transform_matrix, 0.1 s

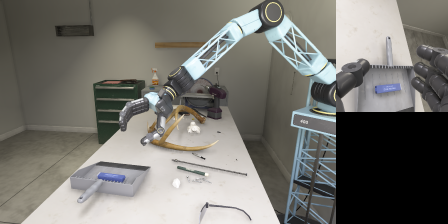R 985 -274 223, 82 9 -57, 43 -75 51, 71, tips 0 -48 176, 30 46 178, 0 46 178, -30 46 178. Camera 1331 385 493, -57 -77 -27, -80 60 -1
matrix: 0.379 0.431 0.819 0.985 0.661 -0.745 0.086 -0.274 0.647 0.509 -0.567 0.223; gripper: 0.071; thumb: 0.000 -0.048 0.176; index: 0.030 0.046 0.178; middle: 0.000 0.046 0.178; ring: -0.030 0.046 0.178

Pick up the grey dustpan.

matrix: 0.400 0.438 0.805 1.032 0.715 -0.699 0.025 -0.261 0.573 0.565 -0.593 0.200
